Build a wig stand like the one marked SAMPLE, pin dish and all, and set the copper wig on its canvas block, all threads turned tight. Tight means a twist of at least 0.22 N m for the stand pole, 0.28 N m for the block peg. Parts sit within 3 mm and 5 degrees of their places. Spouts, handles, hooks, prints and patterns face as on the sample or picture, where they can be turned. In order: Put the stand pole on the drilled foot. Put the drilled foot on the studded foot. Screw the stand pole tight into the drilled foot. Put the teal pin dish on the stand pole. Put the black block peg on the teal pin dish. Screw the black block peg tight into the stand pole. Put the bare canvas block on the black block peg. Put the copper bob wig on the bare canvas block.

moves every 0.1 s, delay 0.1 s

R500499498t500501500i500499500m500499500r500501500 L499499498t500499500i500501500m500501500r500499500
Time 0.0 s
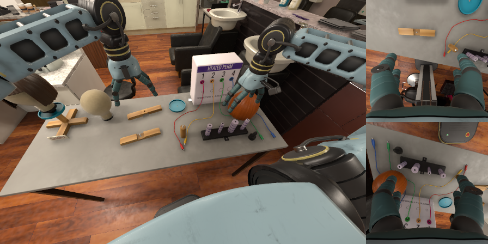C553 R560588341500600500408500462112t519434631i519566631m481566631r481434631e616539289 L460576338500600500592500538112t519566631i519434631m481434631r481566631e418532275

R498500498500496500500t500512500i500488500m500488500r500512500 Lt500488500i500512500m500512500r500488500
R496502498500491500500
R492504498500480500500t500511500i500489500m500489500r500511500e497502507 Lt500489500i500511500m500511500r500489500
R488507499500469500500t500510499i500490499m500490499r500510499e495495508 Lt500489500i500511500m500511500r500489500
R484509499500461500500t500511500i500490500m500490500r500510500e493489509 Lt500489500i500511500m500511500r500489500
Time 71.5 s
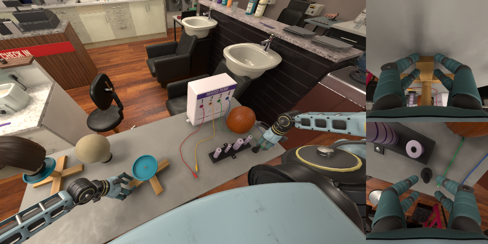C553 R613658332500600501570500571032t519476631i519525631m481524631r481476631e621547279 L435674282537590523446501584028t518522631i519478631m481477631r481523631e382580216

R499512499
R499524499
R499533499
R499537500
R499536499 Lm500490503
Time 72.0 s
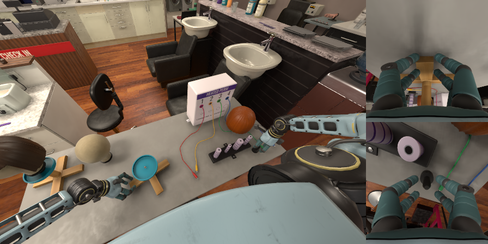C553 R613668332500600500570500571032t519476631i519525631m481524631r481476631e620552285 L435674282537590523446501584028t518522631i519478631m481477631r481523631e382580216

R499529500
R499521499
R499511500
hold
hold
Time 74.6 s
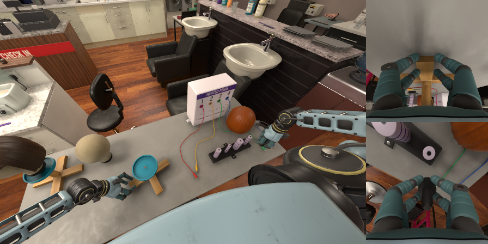C553 R609647331500600501548499588012t519486630i519515631m481515631r481486631e622544273 L435674282537590523446501584028t518522631i519478631m481478632r481523631e382580216

R454451490499465500500
R444463488499466500500
R438473486499468500500
R433484485499470501500e500506510
R431491484499472501500e500513519
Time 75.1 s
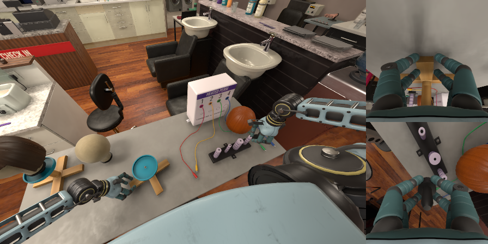C553 R587632326501600500503500600012t519486630i519515631m481515631r481486631e622540270 L435674282537590523446501584028t518522631i519478631m481478631r481523631e382580216

R430496484499473501500 Lm500490503
R431499484499473501500
R431500484499474501500
R431501484500474501500
R431500484500474501500
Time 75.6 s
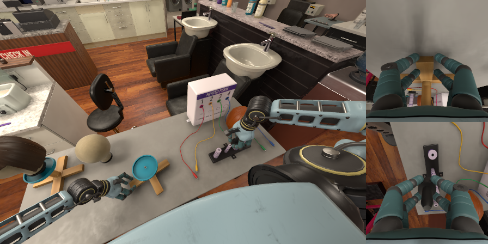C553 R558631319501600499465501594012t519486630i519515631m481515631r481486631e620549285 L435674282537590523446501584028t518522631i519478631m481478631r481523631e382580216

R431500484500474501500
R431500484499474501500
R431500484500474501500
R431500484500474501500e447542553
R431499483500474501500
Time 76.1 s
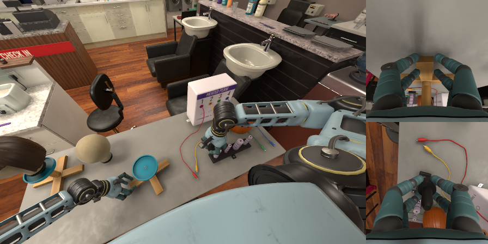C553 R530632313501600499433501574012t519486630i519515631m481515631r481486631e605568308 L435674282537590523446501584028t518522631i519478631m481478631r481523631e382580216

R431499484500473500500
R431499483500473500500
R431500483500473501500
R431500483500474501500
R432500483500477501500
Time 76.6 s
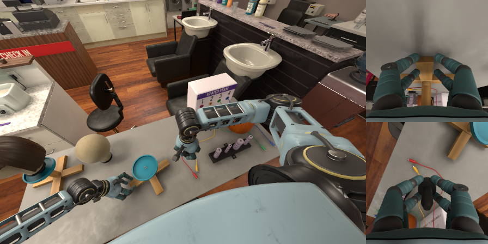C553 R501631306501600499410501543012t519486630i519515631m481515631r481486631e575579323 L435674282537590523446501584028t518522631i519478631m481477631r481523631e383580216

R432500483500479501500
R432499483500481501500
R432500484499481502500
R434499484499479502500
R438500485499476502500
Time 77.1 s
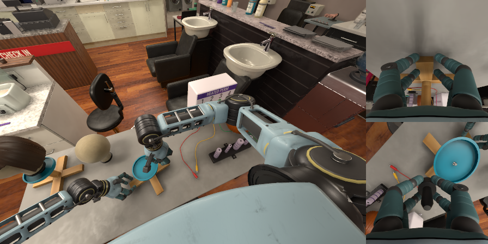C553 R473631300502600499401502515012t519486630i519515631m481515631r481486631e544581324 L435674282537590523446501584028t518522631i519478631m481477631r481523631e383580216

R450503488500475501500 Lm500491503
R464508492500478502500
R481516496500485502500
R492523499
R499524500500497501500
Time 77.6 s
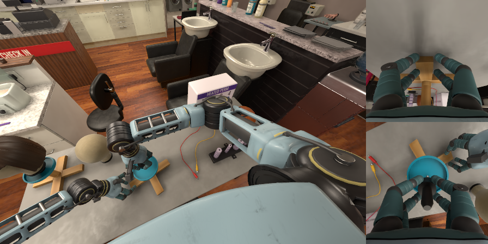C553 R459636296501600499401501488012t519486630i519515631m481515631r481486631e531580321 L435674282537590523446501584028t518522631i519478631m481477631r481523631e383580216

R500521500 Lm500492503
R501514500
hold
R501502500
Lm500492502
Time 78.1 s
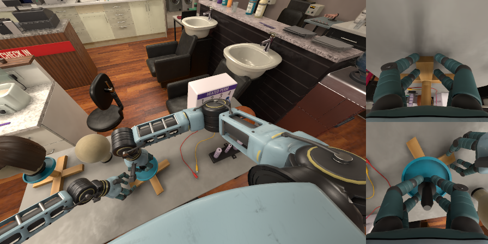C553 R458641296501600499401500487012t519486630i519515631m481515631r481486631e531582320 L435674282537590523446501584028t518522631i519478631m481477631r481523631e383580216

hold
hold
hold
hold
R502500500
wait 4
R501504500e502505498 Lm500493503
R501508501501500501500
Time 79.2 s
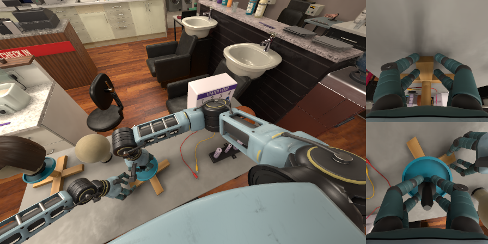C553 R459641296501600499401500487012t519486630i519515631m481515631r481486631e531582320 L435674282537590523446501584028t518522631i519478631m481477631r481523631e383580216

R502511501
R501511501t499507497i501485494m501487495r501515493
R501508501
hold
hold
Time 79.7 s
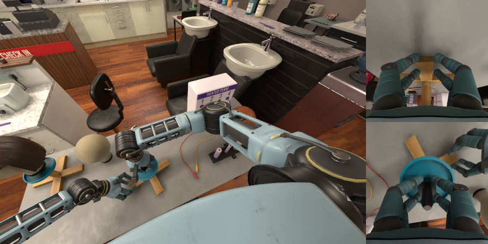C553 R459646297500600500401500487012t519486630i519514631m481515631r481486631e532585319 L435674282537590523446501584028t518522631i519478631m481478631r481523631e383580216

hold
R501500500500525500500
R501500499500550500500
R500500499500570500500e503517491
R500500499500576500500
